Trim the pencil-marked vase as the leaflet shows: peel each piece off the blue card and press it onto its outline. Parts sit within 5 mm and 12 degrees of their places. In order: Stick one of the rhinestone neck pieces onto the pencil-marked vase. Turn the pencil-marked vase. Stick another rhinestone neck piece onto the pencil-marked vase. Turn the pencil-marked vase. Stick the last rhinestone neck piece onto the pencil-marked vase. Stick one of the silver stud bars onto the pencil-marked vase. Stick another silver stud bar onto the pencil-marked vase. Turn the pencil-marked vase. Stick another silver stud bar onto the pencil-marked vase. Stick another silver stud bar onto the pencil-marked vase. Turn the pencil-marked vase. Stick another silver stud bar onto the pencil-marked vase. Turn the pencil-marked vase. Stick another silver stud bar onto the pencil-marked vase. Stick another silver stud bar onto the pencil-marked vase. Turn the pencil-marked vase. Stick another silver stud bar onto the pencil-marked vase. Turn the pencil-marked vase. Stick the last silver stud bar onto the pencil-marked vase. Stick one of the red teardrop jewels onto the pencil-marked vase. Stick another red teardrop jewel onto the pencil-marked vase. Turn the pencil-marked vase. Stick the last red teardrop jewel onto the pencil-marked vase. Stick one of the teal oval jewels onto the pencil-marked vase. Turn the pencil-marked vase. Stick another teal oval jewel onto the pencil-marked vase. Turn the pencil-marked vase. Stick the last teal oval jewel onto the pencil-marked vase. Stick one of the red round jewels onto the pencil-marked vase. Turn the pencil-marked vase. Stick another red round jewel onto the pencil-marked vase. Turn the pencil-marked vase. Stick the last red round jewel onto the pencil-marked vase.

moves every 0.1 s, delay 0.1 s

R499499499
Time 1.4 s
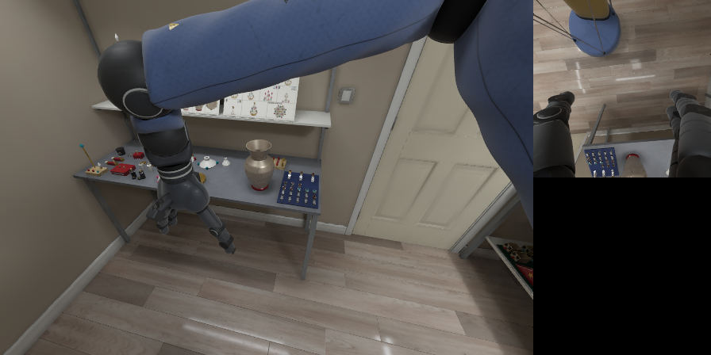C536 R455602334500600500407501538152t500408677i515590678m485590678e560490337 E522536

B500499502
B501495509
R500499499 B502489518
B503484528
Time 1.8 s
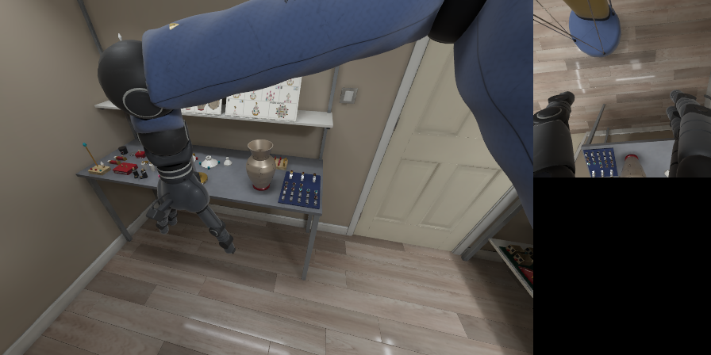C536 R456602334501600500407501538152t500408677i515590678m485590678e561490337 E522536

B504479537
B505474546
B506470554
B507466561
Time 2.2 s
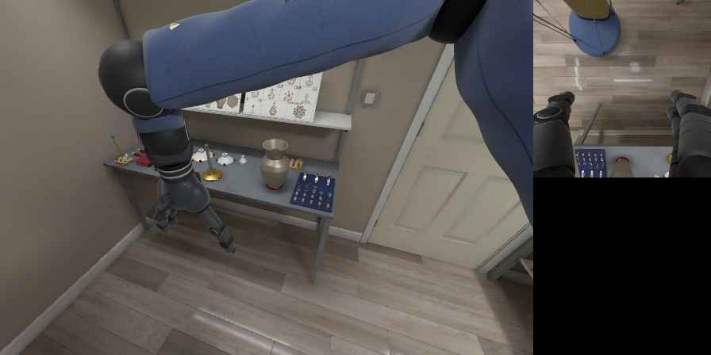C536 R456602334500600500407501538152t500408677i515590678m485590678e561490336 E522536

B507462567
B508458573
B510456578
B511454581
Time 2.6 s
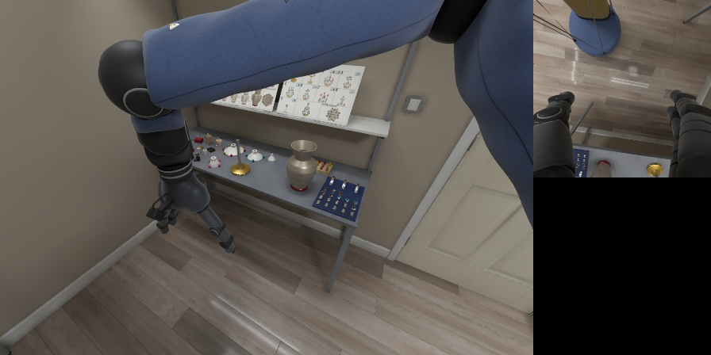C536 R456602334501600500407501538152t500408677i515590678m485590678e562490336 E522536

B511453584
B510452586
B511451586
B511451585
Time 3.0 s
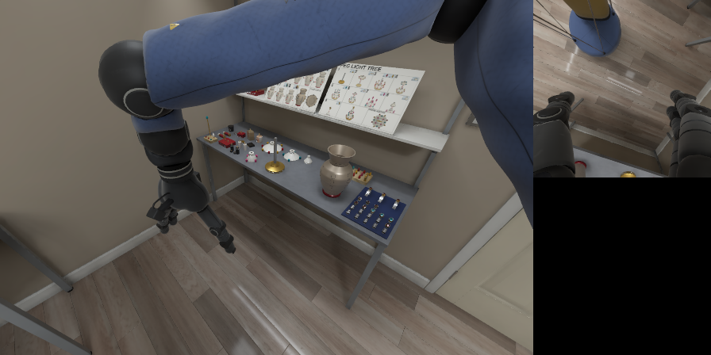C536 R456602334500600500407501538152t500408677i515590678m485590678e561490336 E522536

B511453583
B510455581
B509457577
B509459572
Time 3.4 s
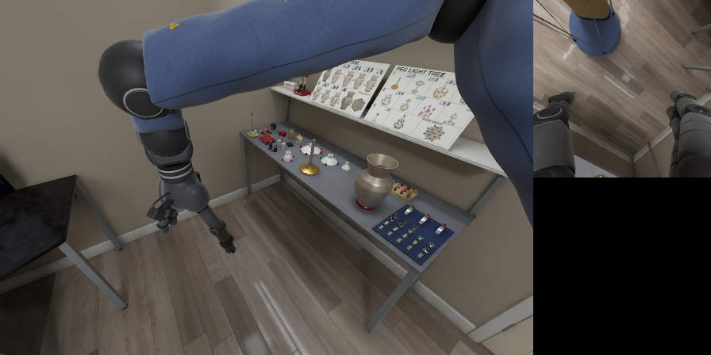C536 R455602334500600500407501538152t500408677i515590678m485590678e560490338 E522536

B508462566
B507466559
B506471552
B505475544
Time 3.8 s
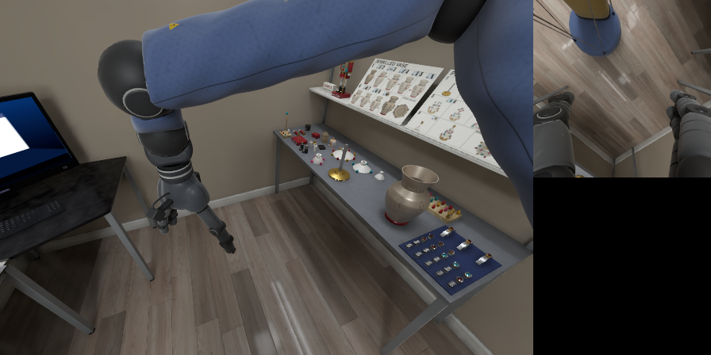C536 R455602334500600500407500538152t500408677i515590678m485590678e560490337 E522536

B503480535
B502485526
B502491516
B501496507
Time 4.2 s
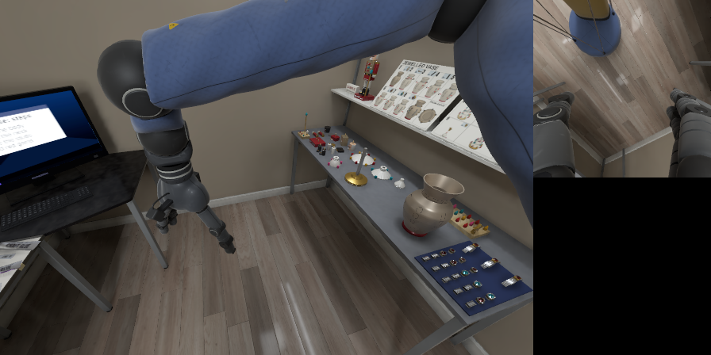C536 R455602334500600500407500538152t500408677i515590678m485590678e560490337 E522536

B498498506
B494496512
B490493521
B486490531
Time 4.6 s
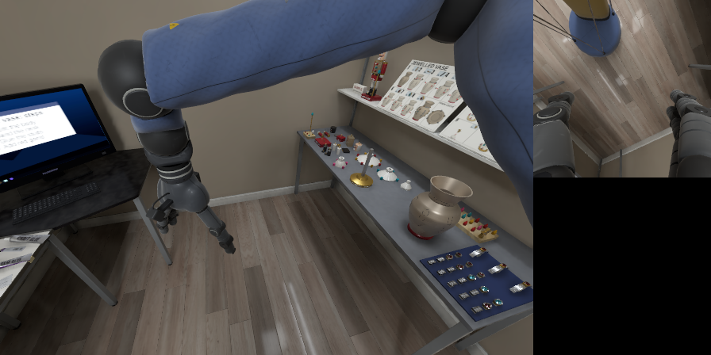C537 R455602333500600499407501538152t500408677i515590678m485590678e561490337 E522536

B482487540
B478484549
B475481556
B472479563
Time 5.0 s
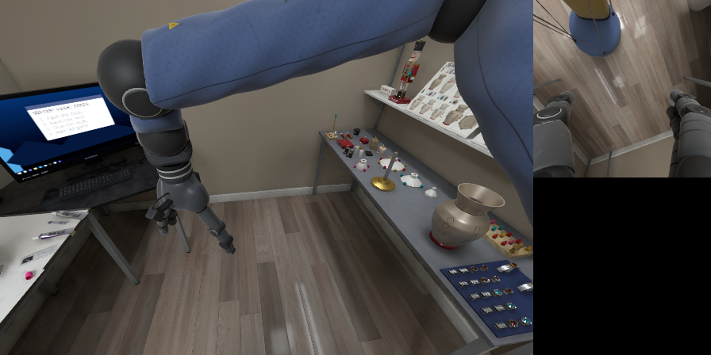C536 R455602334500600500407501538152t500408677i515590678m485590678e560490337 E522536

B469476570
B466474575
B465472579
B464471582
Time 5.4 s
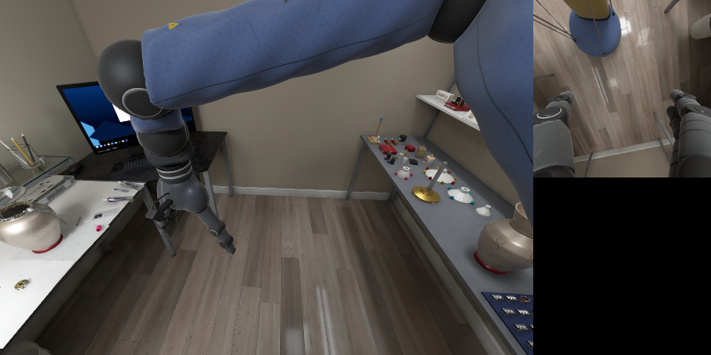C536 R455602334501600499407501538152t500408677i515590678m485590678e563490337 E522536

B463471585
B462470586
B462470586
B462470585
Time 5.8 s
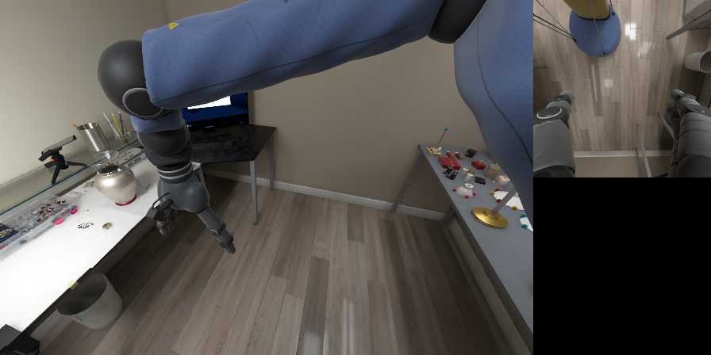C536 R456602334501600499407501538152t500408677i515590678m485590678e564490337 E522536

B463471583
B465472580
B467474576
B469476571
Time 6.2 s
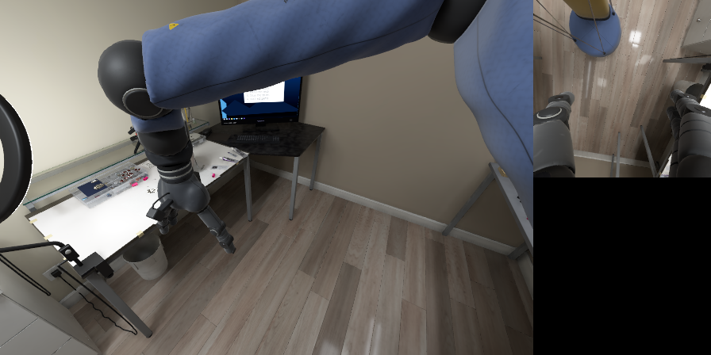C536 R456602334501600500407501538152t500408677i515590678m485590678e563490338 E522536

B471478565
B474480558
B477483550
B481486542
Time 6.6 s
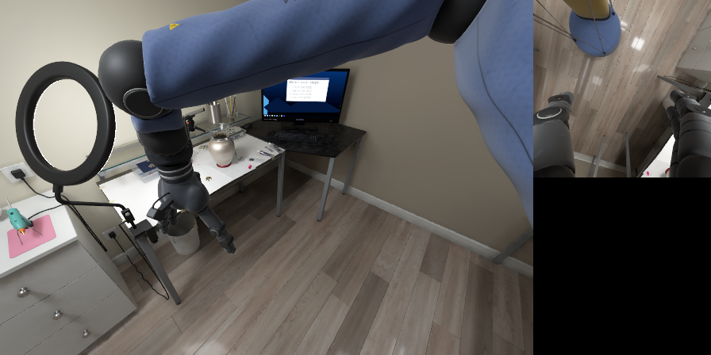C536 R456602334501600500407501538152t500408677i515590678m485590678e562490338 E522536

B485489533
B489492524
B494495514
hold
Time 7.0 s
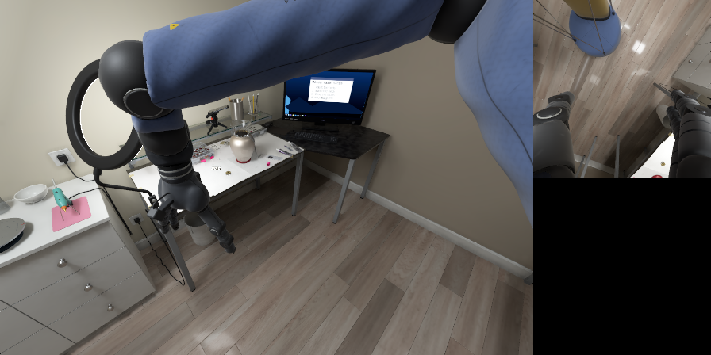C536 R456602334501600500407501538152t500408677i515590678m485590678e561490338 E522536

hold
hold
hold
hold
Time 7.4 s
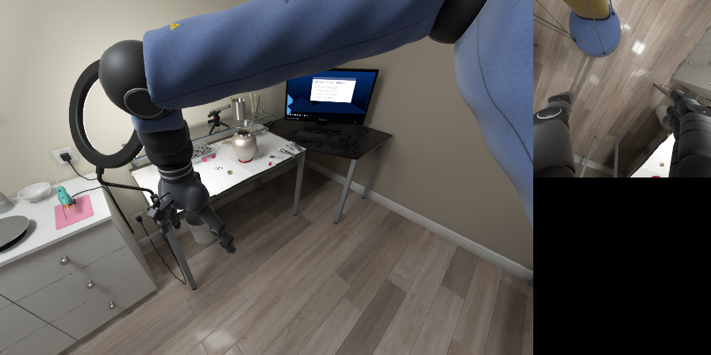C536 R456602334500600500407501538152t500408677i515590678m485590678e560490337 E522536

hold
R500502499e502504501
R500507500e502509501
R499512499e502514500
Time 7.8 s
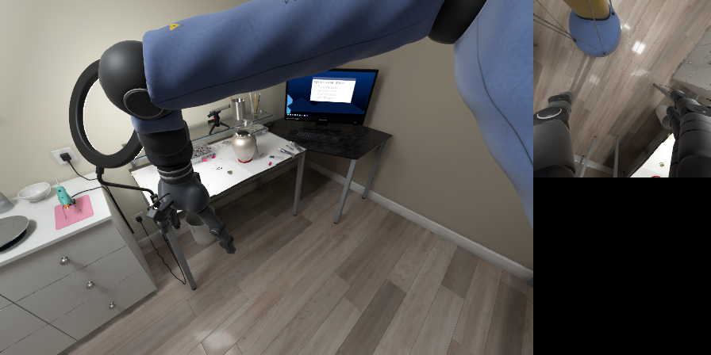C536 R456603334500600500407501538152t500408677i515590678m485590678e560490337 E522536

R499516499e501519500
R499520499e501522500
R500524499e501525501
R500528499e501528503
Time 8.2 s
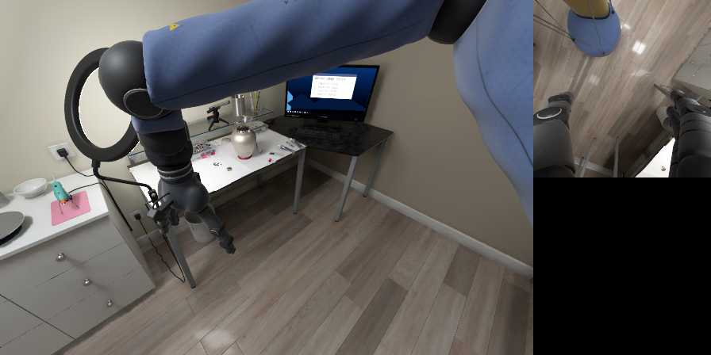C536 R455603334500600500407501538152t500408677i515590678m485590678e560489337 E522536

R500526499e501526502
R499522499e501523501
R499519499e502521500
R499519499e502522500
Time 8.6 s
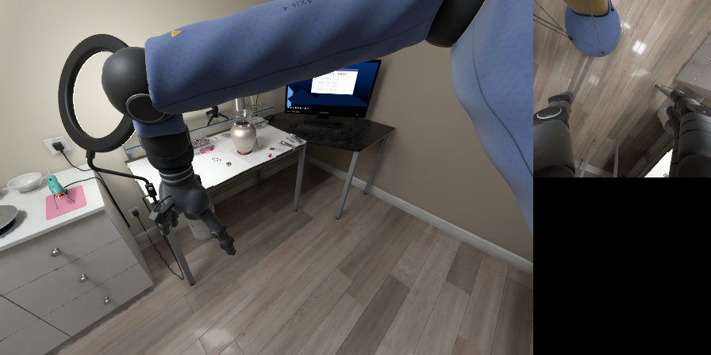C536 R456604334500600500407501538152t500408677i515590678m485590678e560490338 E522536

R500521499e502523500
R500522499e502524501
R500521499e501523501
R499520499e501522500
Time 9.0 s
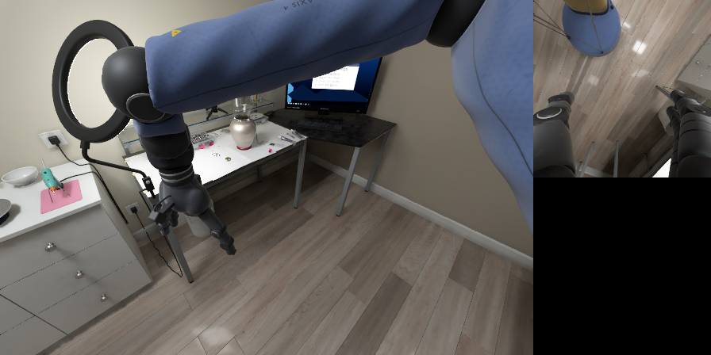C536 R456604334500600500407500538152t500408677i515590678m485590678e560490338 E522536

R499520499e501522500
R499520499e502522500
R500521499e502523501
R500520499e502522500
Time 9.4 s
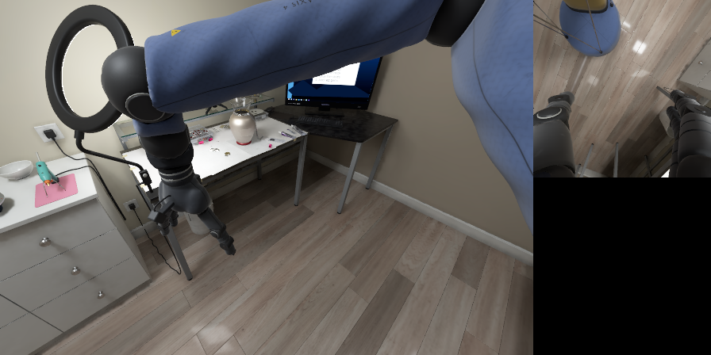C536 R456604334500600500407500538152t500408677i515590678m485590678e560491338 E522536

R500522499e501523501
R499520499e501522501
R499518499e501521500
R499519499e502522500
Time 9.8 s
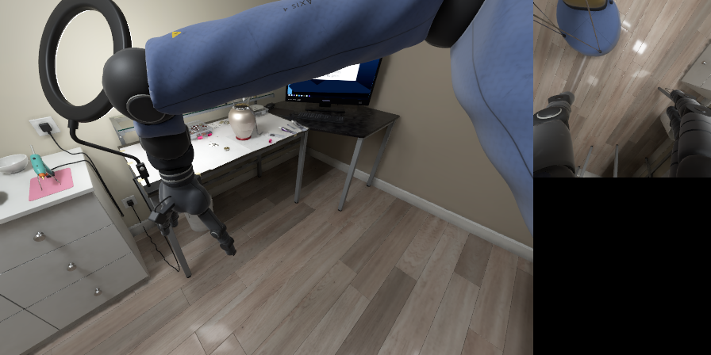C536 R456604334500600500407500538152t500408677i515590678m485590678e560490338 E522536

R500521499e502523500
R500522499e501523501
R500520500e501522501
R499519499e501521501
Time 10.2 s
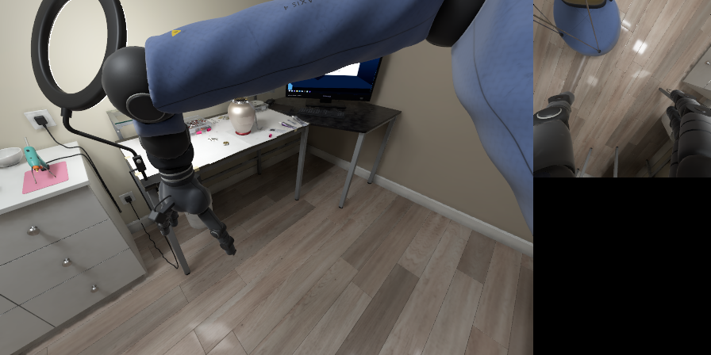C536 R456604334500600500407501538152t500408677i515590678m485590678e560490338 E522536

R499518499e501521500
R499516499e502520499
R500512499e503516498
R500507499e502510499
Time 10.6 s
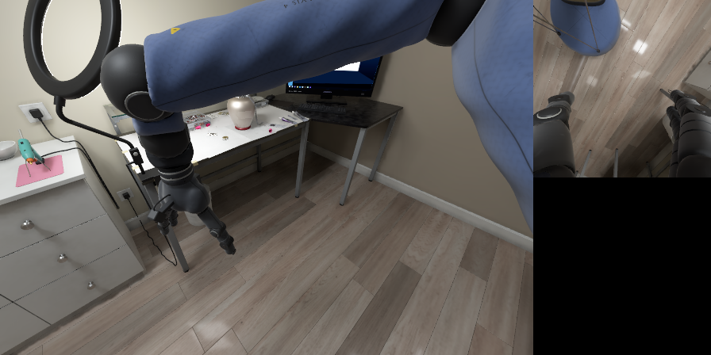C536 R456603334500600500407501538152t500408677i515590678m485590678e560491338 E522536

hold
hold
hold
E492499
E472496
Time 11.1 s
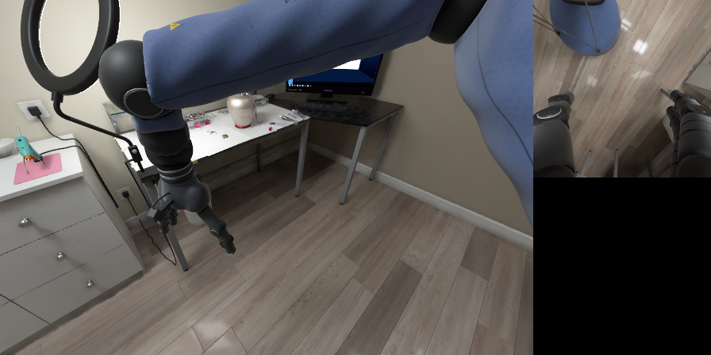C536 R456602334500600500407501538152t500408677i515590678m485590678e560490338 E522536

E443492
E411487
E382482
E359479
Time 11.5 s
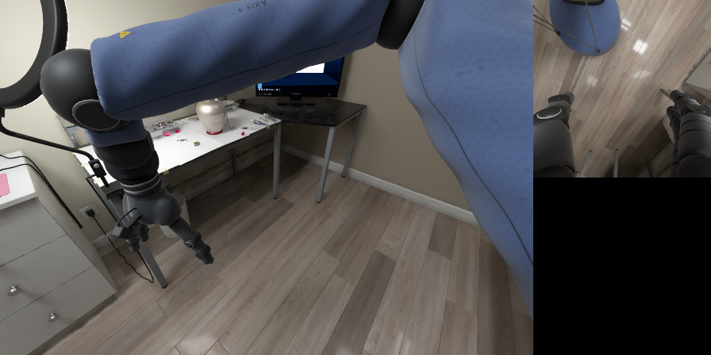C535 R438603324500600500402501520152t500408677i515590678m485590678e540490347 E512535

E342477
E333475
E332475
E340476
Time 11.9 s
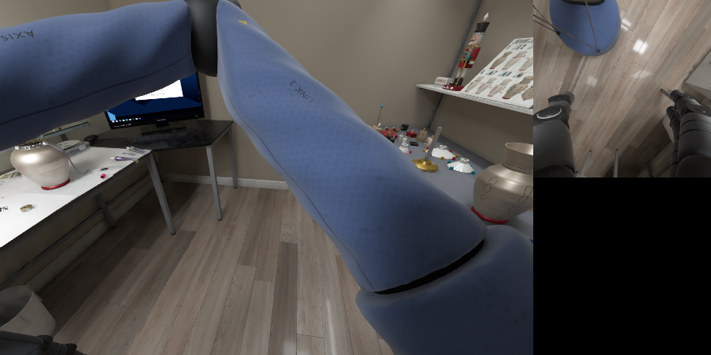C530 R395605272501600500409501459152t500408677i515590678m485590678e465492350 E476530

E356479
E379482
E408487
E441491
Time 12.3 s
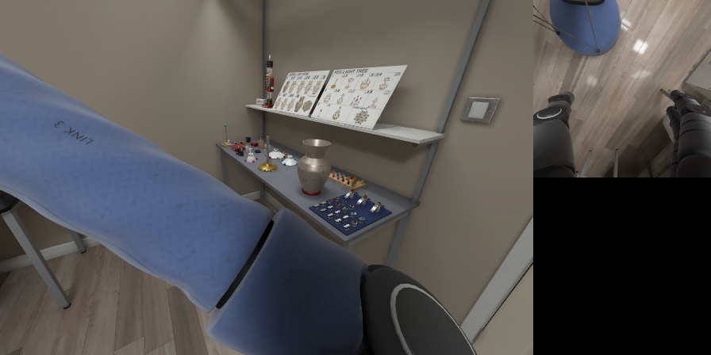C524 R392606203500600500450501413152t500408677i515590678m485590678e402494307 E440524

hold
hold
hold
hold
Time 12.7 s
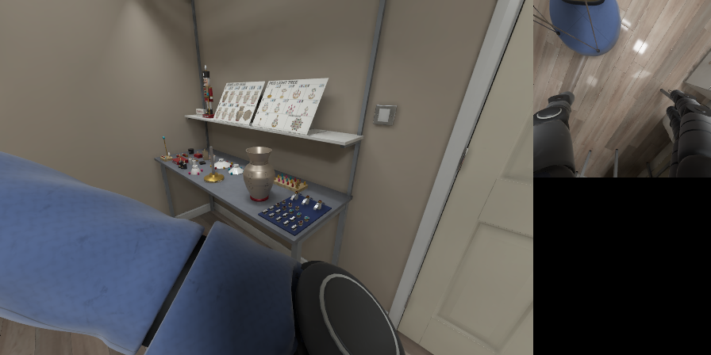C522 R400607182500600500469501405152t500408677i515590678m485590678e388495286 E428522

hold
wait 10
R499488499496496497500t500501500i500499500m500499500e504493517
R497474500491491494500t500510500i500490500m500490500e505493535
R492458503485486492500t500512500i500488500m500488500e502502558
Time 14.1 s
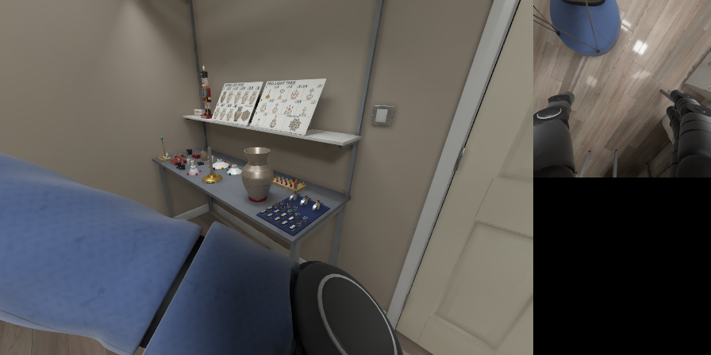C522 R400606181502600499471499404152t500408677i515590678m485590678e389493288 E428522

R489449505480482490500t500511499i500489499m500489499e500514571
R486442508477480491500t500508499i500490499m500490499e502519576
R487440510475479493500t500506500i500489500m500489500e504523573
R488438512475479495500t500506500i500488500m500488500e507522569
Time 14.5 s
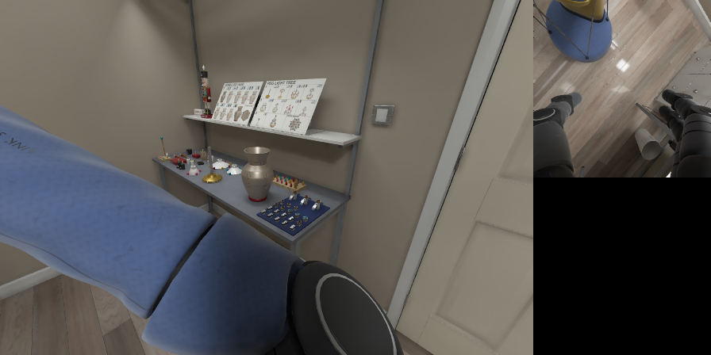C522 R396586182516596476493477403129t500423677i515575678m485575678e390496312 E428522

R489438515474479498500t500506500i500488500m500488500e510523563
R490437519474480500500t500507500i500488500m500488500e512523560
R491436522474480502500t500508500i500488500m500488500
R493436525474481504500t500509500i500488500m500488500
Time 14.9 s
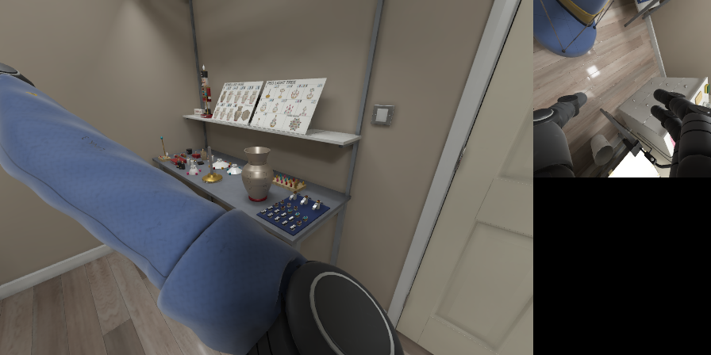C522 R392563187529584454517448416110t500430677i515562678m485562678e395503338 E428522

R495438528474481505500t500509500i500488497m500488497
R497438532474481507500t500509500i500488491m500488491e517524546
R499438534474482509500t500509500i500487485m500487485e518522543
R502439537474482510500t500510500i500488486m500488486e518523540
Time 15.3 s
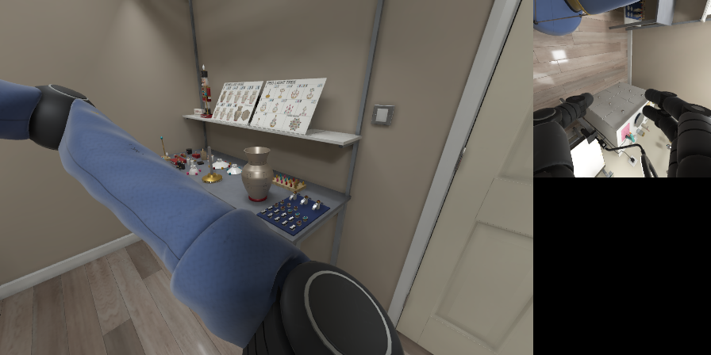C522 R389534199540563434543423452080t500441677i515544674m485544674e401511357 E428522

R504442540474482511500t500511495i500489491m500489491
R506444543475483512500t500512489i500490496m500490496
R509445544475483513500t500512485i500494499m500494499
R513447546475483514500t500513487i500495500m500495500
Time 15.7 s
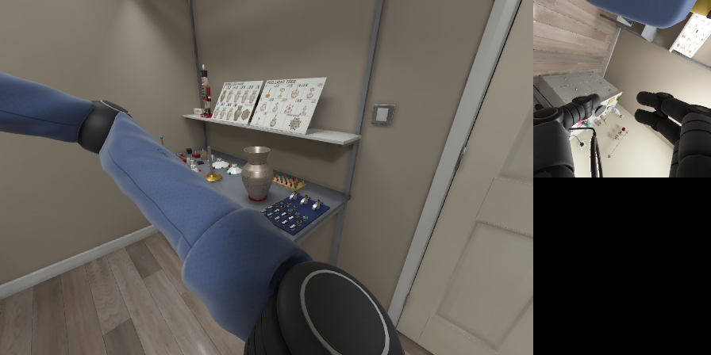C522 R391509216548545425563423494051t500456672i515529660m485529660e408519372 E428522

R515449547475483515500t500510492i500495500m500495500
R517452550476484515500t500507497
R519455551477483516500t500505500i500497500m500497500
R522457552477483517500t500504500
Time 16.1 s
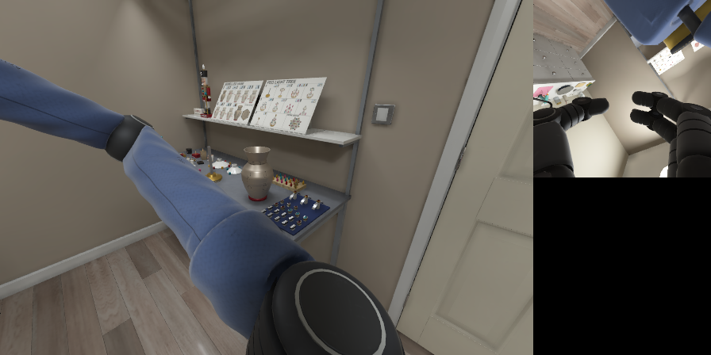C522 R397488236557531424575443533031t500470658i515523660m485523660e414528382 E428522

R523460552477483517500
R525463553477483517500t500504499i500498499m500498499
R527466554478483517500t500503500i500499500m500499500
R529470555478483518500t500502499i500498499m500498499
